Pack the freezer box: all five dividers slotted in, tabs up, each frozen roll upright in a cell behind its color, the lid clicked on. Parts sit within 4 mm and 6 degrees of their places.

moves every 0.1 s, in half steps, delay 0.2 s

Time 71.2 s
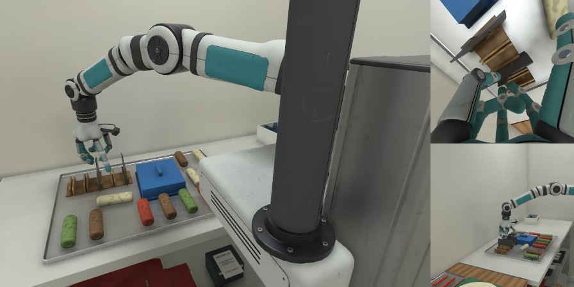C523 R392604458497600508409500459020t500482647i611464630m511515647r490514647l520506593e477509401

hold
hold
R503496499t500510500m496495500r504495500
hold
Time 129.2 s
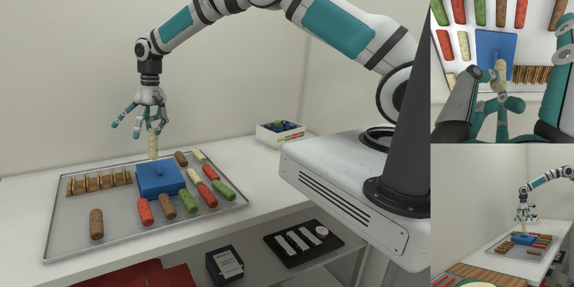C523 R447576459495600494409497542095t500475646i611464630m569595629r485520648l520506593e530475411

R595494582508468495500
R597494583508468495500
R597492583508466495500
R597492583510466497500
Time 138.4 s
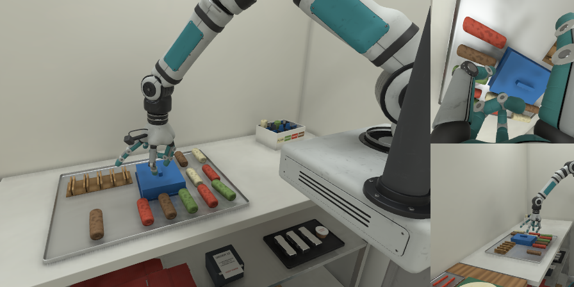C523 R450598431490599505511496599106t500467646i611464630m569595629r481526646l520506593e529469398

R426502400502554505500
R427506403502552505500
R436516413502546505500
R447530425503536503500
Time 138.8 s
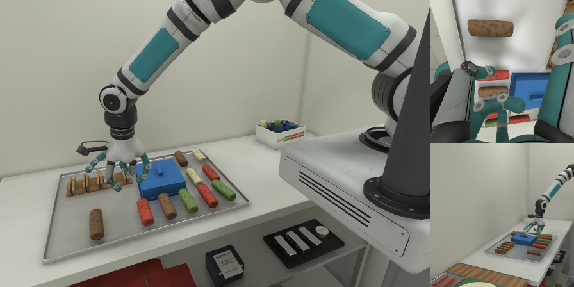C523 R433599409491599512551494586106t500467646i611464630m569595629r481526646l520506593e520476386

R459546444501522503500
R472554462499510502500
R484546475
R493530485
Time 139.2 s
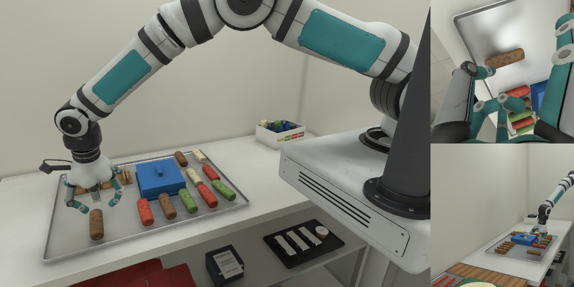C523 R420606393493598516573494568106t500467646i611464630m569595629r481526646l520506593e511489377

R498512493
hold
hold
hold
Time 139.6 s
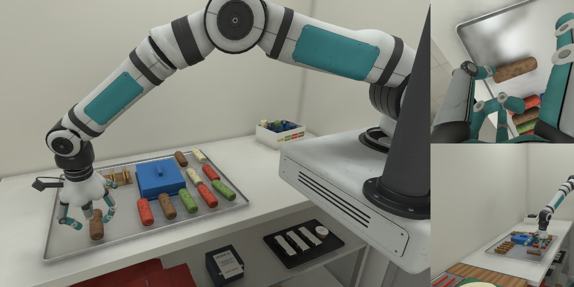C523 R417613389493599516574494567106t500467646i611464630m569595629r481526646l520506593e508496375

hold
hold
R504498501
R506498502
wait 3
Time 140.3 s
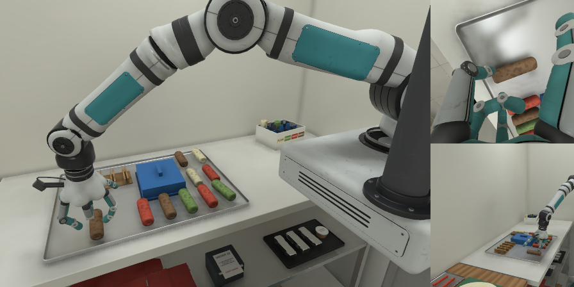C523 R417613389493599516574495567106t500467646i611464630m569595629r481526646l520506593e508496376

R504508500
R506520500
R506532500
R504538501
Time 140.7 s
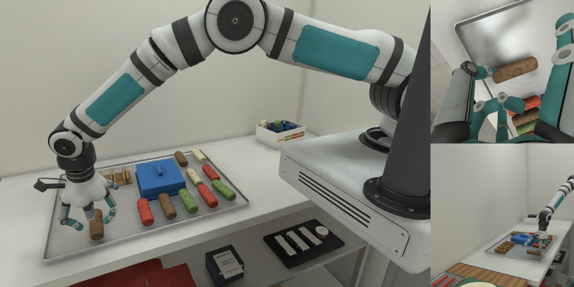C523 R417614389493599516574495568106t500467646i611464630m569595629r481526646l520506593e508497376

R504534500502502501500
R504520500
R503508499
hold
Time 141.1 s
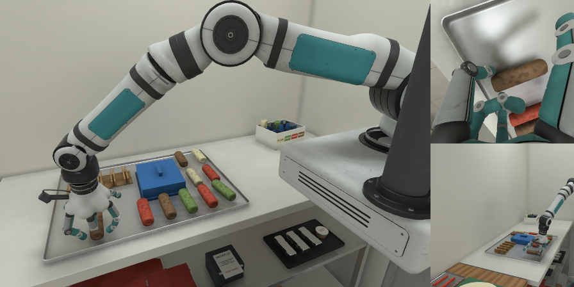C523 R418623390493598516574494567106t500467646i611464630m569595629r481526646l520506593e506502376

hold
hold
Rt500508500r504494500
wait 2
Rr502497500
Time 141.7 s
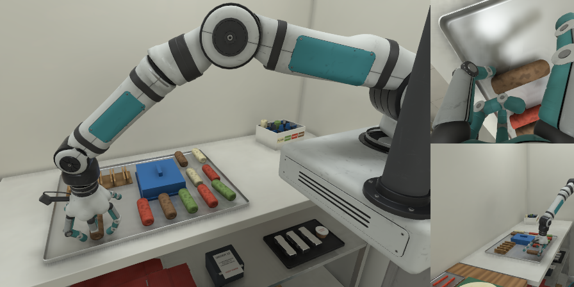C523 R418624390493598516574494567104t500469646i611464630m569595629r482525647l520506593e506503376

Rt500502500
Rt500503500r503497499
Rt500504500r503495499
Rr504494498
Rt500504499r504493498
Rt500504498r504493497
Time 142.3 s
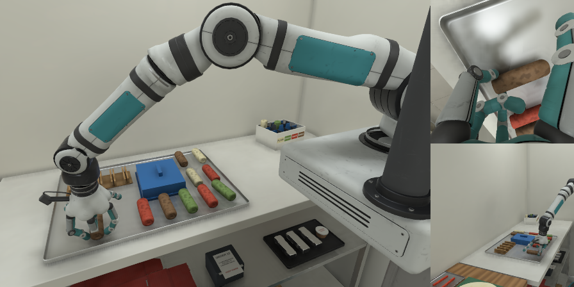C523 R418624390493598516574494567095t500476647i611464630m569595629r485521647l520506593e506502376

Rt500504497r504492496
hold
R503496499
R502486501
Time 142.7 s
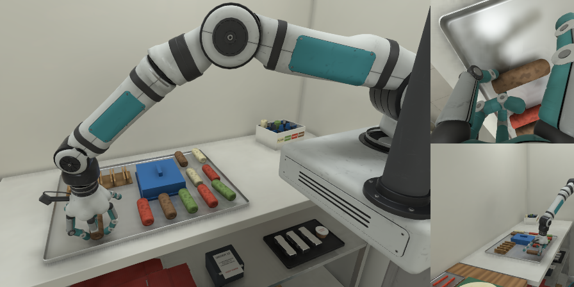C523 R418624390493598516574494567095t500475647i611464630m569595629r486520647l520506593e506502376

R500474504
R498456510
R496442516498500499500
R491436524
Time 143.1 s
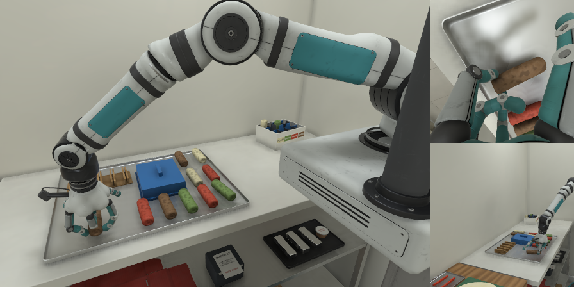C523 R418620391493598516574494567095t500475647i611464630m569595629r486520647l520506593e507501376

R488436532
R485438541
R483442545
R487438546500494500500
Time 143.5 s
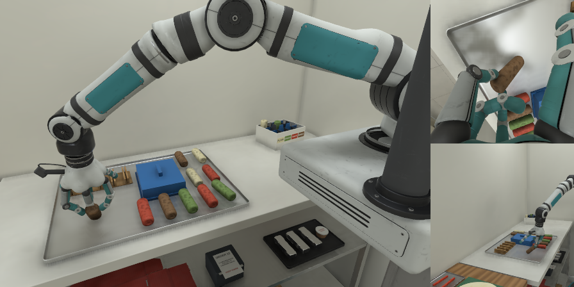C523 R415607397493599516574495567095t500475647i611464630m569595629r486520647l520506593e509495379

R497428544500486500500
R514414543498476499500
R531408543497466497500
R547420552497456497500
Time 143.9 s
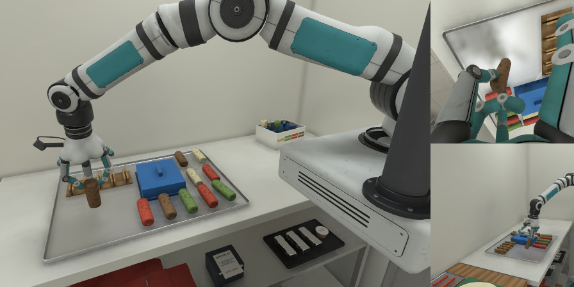C523 R412592407492599515569495572095t500475647i611464630m569595629r486520647l520506593e510492383

R561442561495450496500
R575466575496448494500
R584484584496446494500
R588492586496446494500
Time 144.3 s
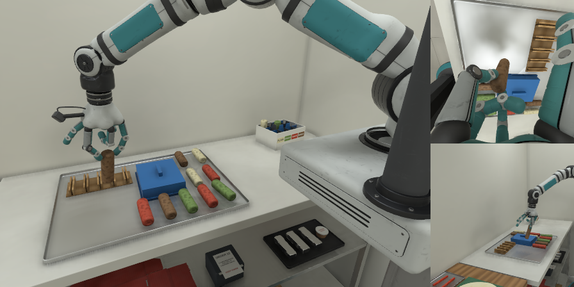C523 R421578417491599509545496589095t500475647i611464630m569595629r486520647l520506593e520477389

R588492586498446493500
R588494586498444493500
R588494586498444493500
R590494586499444491500
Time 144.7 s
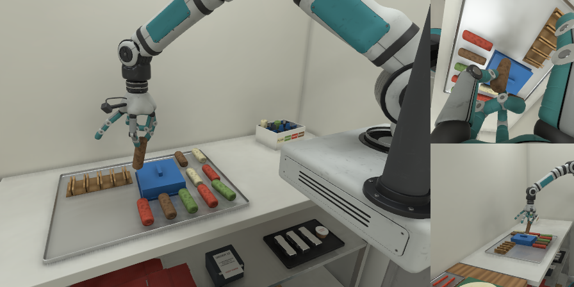C523 R442576439493600502499498600095t500475647i611464630m569595629r486520647l520506593e530468398

R590492585501444492500
R588494584503444492500
R591494583503444492500
R590492585503444492500
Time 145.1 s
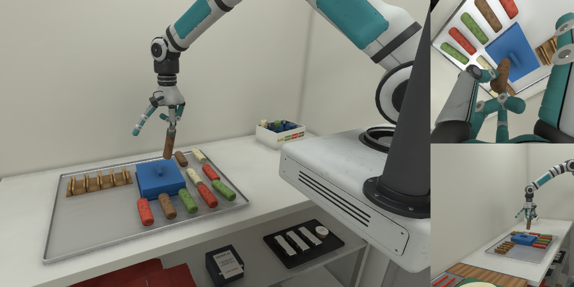C523 R462575458498600500457499590095t500475647i611464630m569595629r486520647l520506593e538465407

R590492585503444492500
R592494585505446493500
R592494585505446493500
R593494583507444494500
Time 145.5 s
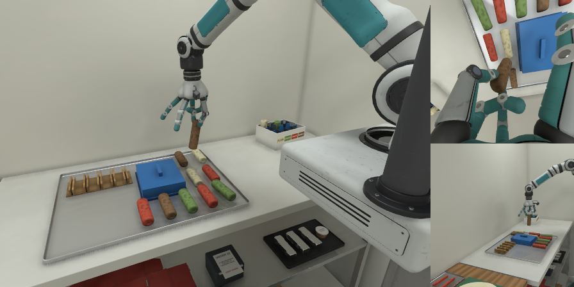C523 R479574474502600501427501568095t500475647i611464630m569595629r486520647l520506593e545463414

R593494583506444496500
R595492584506444496500
R594492586508444496500
R594494586508446496500
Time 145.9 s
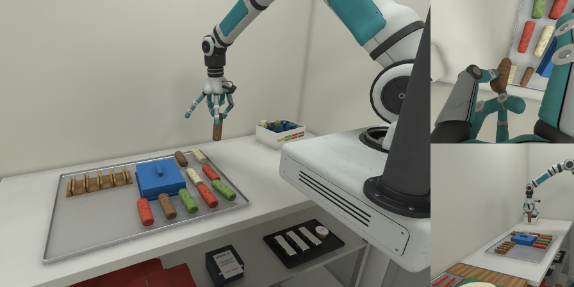C523 R502574496504600507404502527095t500475647i611464630m569595629r486520647l520506593e553462420

R594494586508446496500
R594494586508444496500
R596494587509444499500
R596494587508444501500
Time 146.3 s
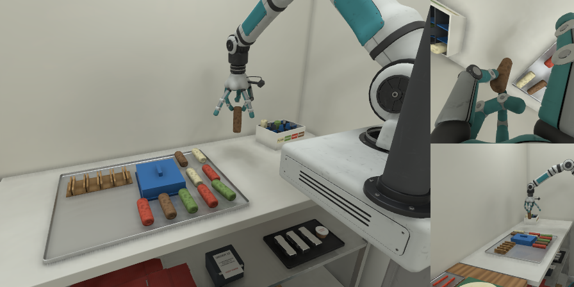C523 R523573516502599513401504485095t500475647i611464630m569595629r487520647l520506593e562462426

R595494589508444501500
R595494589508446501500
R592496585506450500500
R583496575506458502500
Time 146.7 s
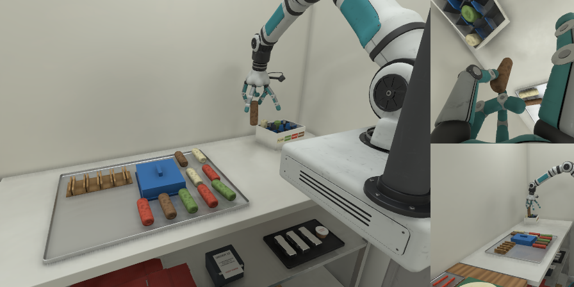C523 R544572536495598518416505446095t500475647i611464630m569595629r487520647l520506593e572466434

R568500564506470502500
R546500543504484500500
R526500522503494499500
R510498508
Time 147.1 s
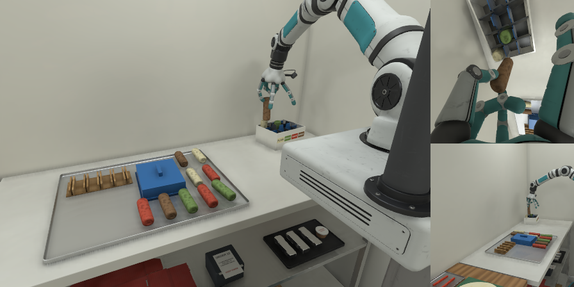C523 R559572550488598519433506426095t500475647i611464630m569595629r487520647l520506593e581475444

hold
hold
hold
hold
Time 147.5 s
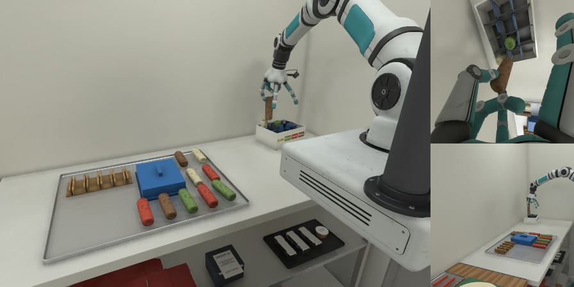C523 R562572554488597519435507424095t500475647i611464630m569595629r487520647l520506593e582478446

hold
hold
R500498496
hold
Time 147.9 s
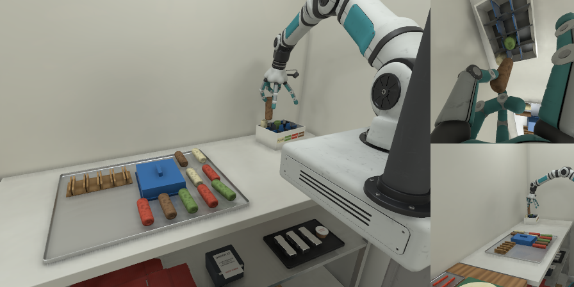C523 R562572554489597519435507424095t500475647i611464630m569595629r487520647l520506593e582478446

hold
hold
B500496500
B500485500
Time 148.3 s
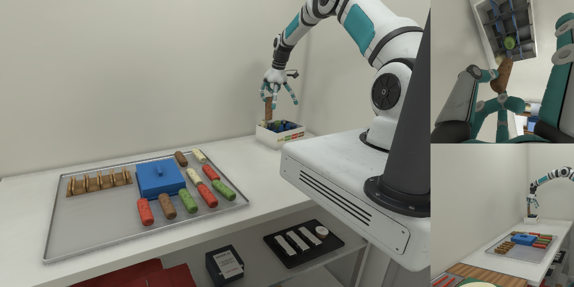C523 R562572554489597519435507424095t500475647i611464630m569595629r487520647l520506593e582478446

B499469500
R510500502499500502500 B499456499
R512500502 B499448499
B499446499
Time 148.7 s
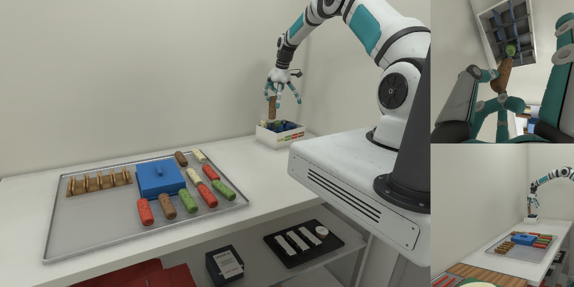C523 R570572557489597520435508424095t500475647i611464630m569595629r487520647l520506593e588478448

B499451500
B500462500
B500476500
hold
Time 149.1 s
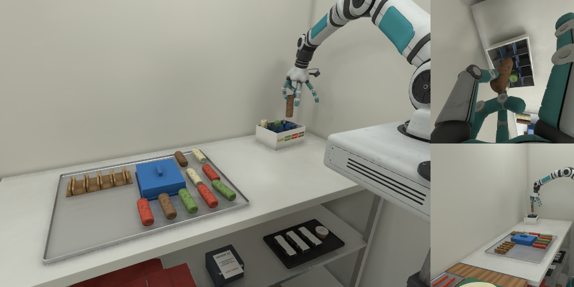C523 R591573566488597519435507424095t500475647i611464630m569595629r487520647l520506593e609478457

hold
hold
hold
R508498501
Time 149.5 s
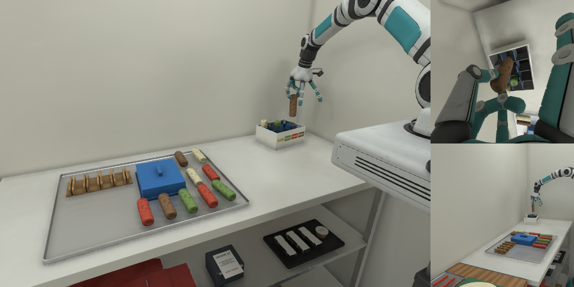C523 R595573568488597519435507424095t500475647i611464630m569595629r487520647l520506593e615478460

hold
hold
hold
hold
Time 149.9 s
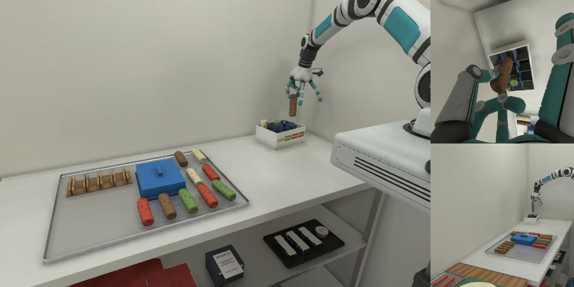C523 R595572568488597519435507424095t500475647i611464630m569595629r487520647l520506593e615478460

R501502498503502503500
R503510499507504505500
R504520500509506505500
R505532498508504507500
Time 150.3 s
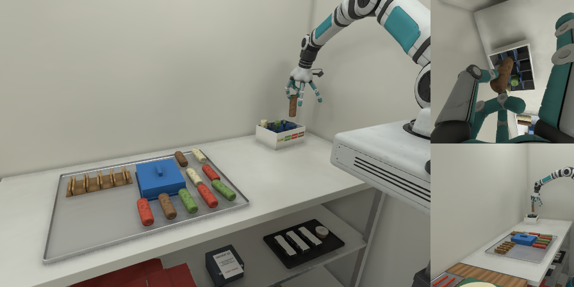C523 R595573568487597521434507425095t500475647i611464630m569595629r487520647l520506593e615478460

R503544497507502505500
R503550499
R500554500
R501556498
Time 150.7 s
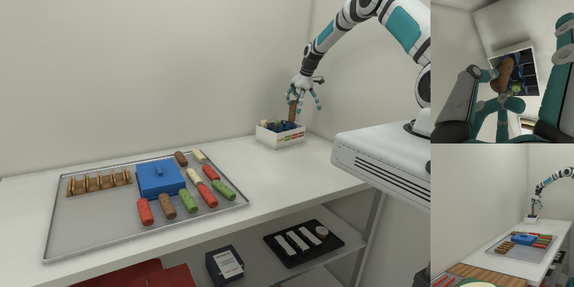C523 R596582568484595526432509427095t500475647i611464630m569595629r487520647l520506593e616477460

R501554498
R501552496
R501542496
R501532498
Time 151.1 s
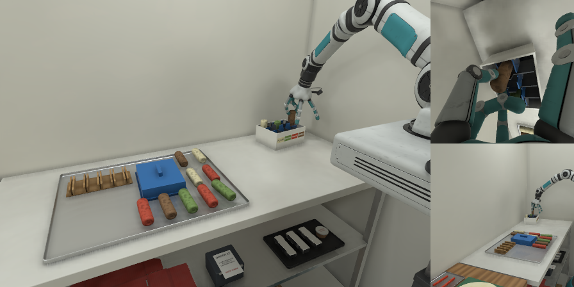C523 R596595569484595526432509427095t500475647i611464630m569595629r487520647l520506593e616483463

R501518498
R501508498
hold
hold
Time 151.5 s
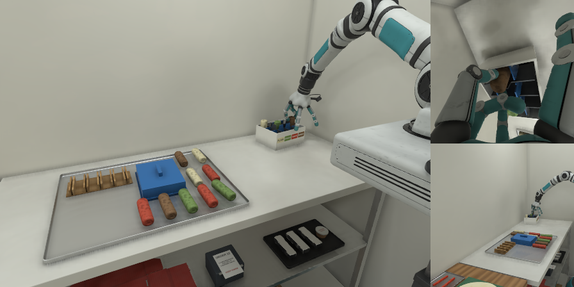C523 R596601568484595526432509427095t500475647i611464630m569595629r487520647l520506593e615487465

Rt500490500r496505500
Rt500490498r496505499
Rt500492497
Rt500495500r495506500
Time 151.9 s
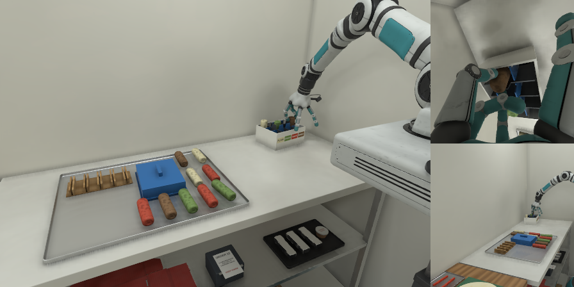C523 R596601568484595526432509427096t500473647i611464630m569595629r486520646l520506593e615488466

Rt500500502r497503501
R501500498t500502502
Rt500503501
hold
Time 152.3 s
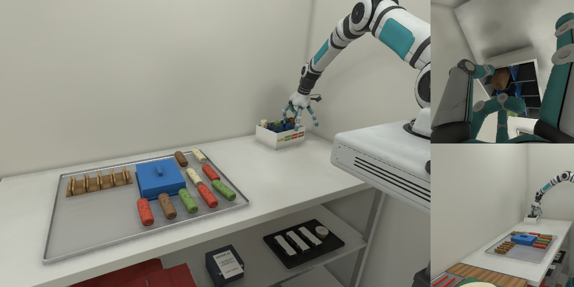C523 R596601568484595526432509427108t500465646i611464630m569595629r481527646l520506593e615488466

hold
hold
R501488496
R500478496
R498466495500502500500
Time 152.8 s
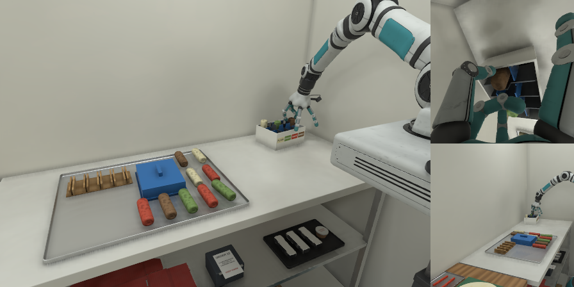C523 R596601568484595526432509427106t500467647i611464630m569595629r481527647l520506593e615488466

R493460489500506500500
R477464470498516499500
R457474450496526499500
R436486430494538498500
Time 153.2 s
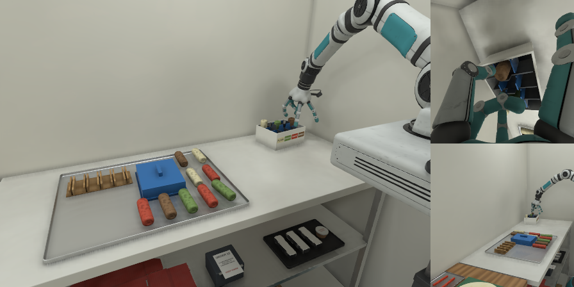C523 R594594567486595527429509430106t500467647i611464630m569595629r481527647l520506593e615483463

R423496414492548497500
R417502406492552499500
R417502406492552499500
R417502406491554501500
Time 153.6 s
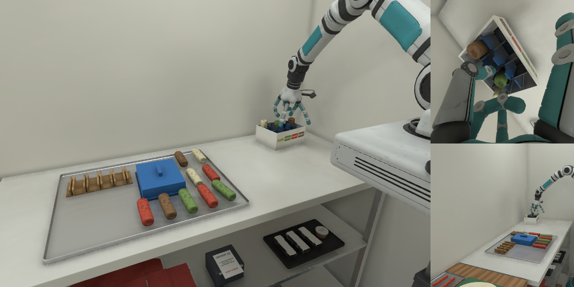C523 R582592553494596526414508450106t500467647i611464630m569595629r481527647l520506593e607474455

R416502405491556501500
R414504404490556503500
R416502405490556503500
R417502406490556505500
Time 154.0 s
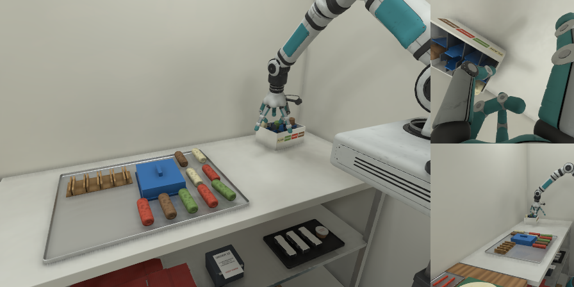C523 R561593529505598520400506494106t500467647i611464630m569595629r481527647l520506593e595468447

R417504406492554505500
R417504408493554506500
R417502408493556506500
R419502406493556508500
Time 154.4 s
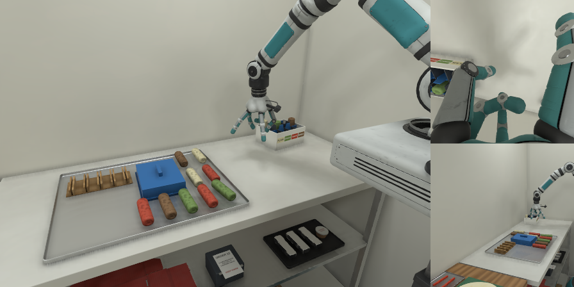C523 R544594511508599512405504530106t500467647i611464630m569595629r481527647l520506593e585467440

R419504408495556509500
R419504408495556509500
R419502406495554509500
R421502407497554509500
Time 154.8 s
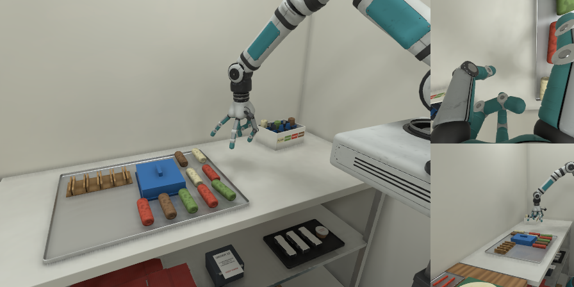C523 R522596488507600505429502571106t500467647i611464630m569595629r481527647l520506593e577467432

R423502408498554510500
R423502408498554510500
R421502407498556510500
R421502407500556511500
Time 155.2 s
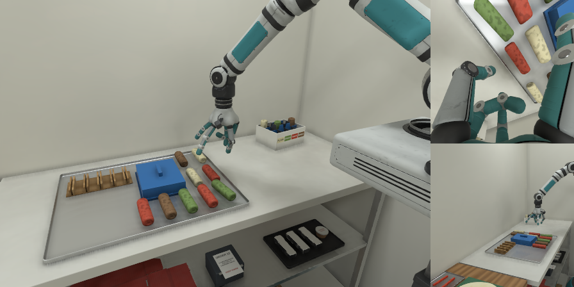C523 R504597467501600501464499593106t500467647i611464630m569595629r481527647l520506593e569468424

R424502406500554511500
R424502406501554509500
R424502406503556510500
R424502404505556508500
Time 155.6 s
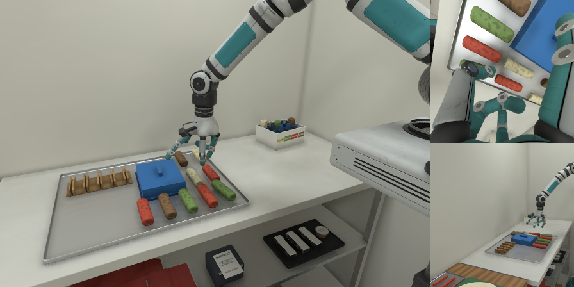C523 R485598447495600503506498600106t500467647i611464630m569595629r481527647l520506593e562470415

R424502404505554508500
R424504404505554508500
R426506407504554508500
R434514414504546506500
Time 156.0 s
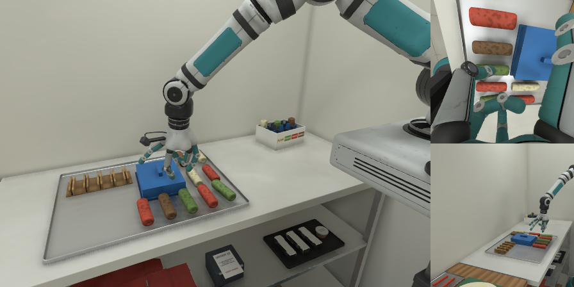C523 R467599426492599510546495588106t500467647i611464630m569595629r481527647l520506593e554475403

R444526426505536504500
R459542444503522503500
R470554459501510503500
R482548474499504502500
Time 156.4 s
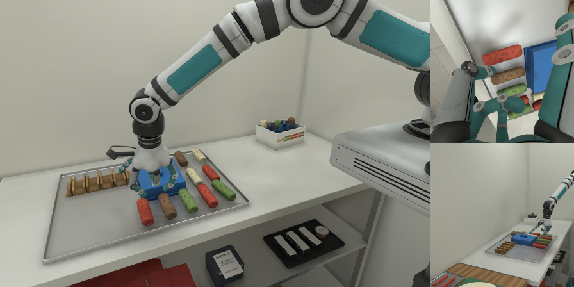C523 R453604408493599516572494569106t500467647i611464630m569595629r481527647l520506593e545486393

R490532486
R496514492
hold
R503498499
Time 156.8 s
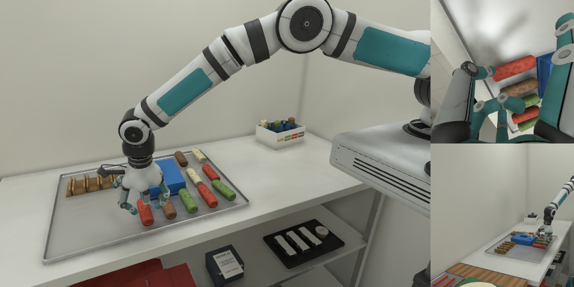C523 R449613403493599516574494567106t500467647i611464630m569595629r481527647l520506593e540497390

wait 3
R504496501
R506496502
hold
hold
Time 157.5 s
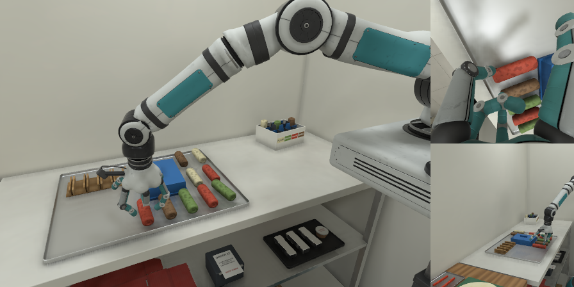C523 R448614403493599516574495567106t500467647i611464630m569595629r481527647l520506593e540498390

hold
R503502499
R503510499
R503520499
R504526500
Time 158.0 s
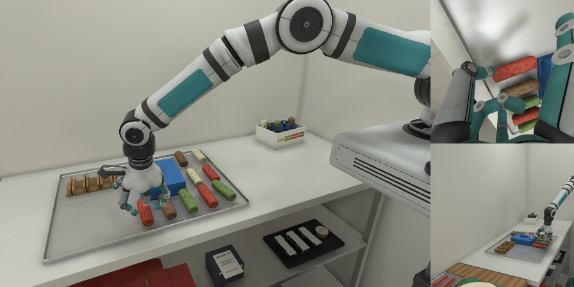C523 R449614403493599516574495567106t500467647i611464630m569595629r481527647l520506593e540498390

R504530500502502501500
R502528501
R503522499
R502512501
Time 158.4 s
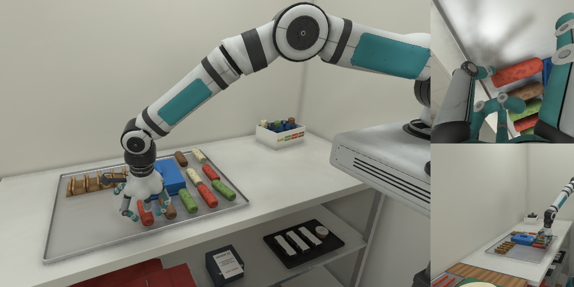C523 R449619404493599516574494567106t500467647i611464630m569595629r481527647l520506593e539502390

R504506500
R504500500
hold
hold
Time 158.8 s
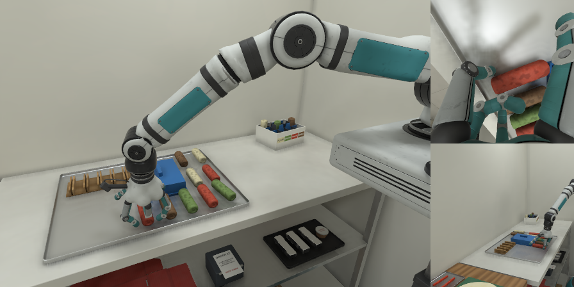C523 R449624404493598516575494566106t500467647i611464630m569595629r481527647l520506593e538505390

Rt500509500r504494500
hold
Rr504494500
Rt500502500
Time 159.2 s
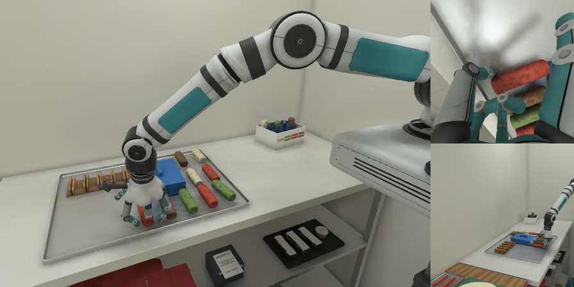C523 R449624404493598516575494566101t500472647i611464630m569595629r482524647l520506593e538504390

Rr502497500
Rt500502499r503496499
Rr504495498
Rt500503498r504494497
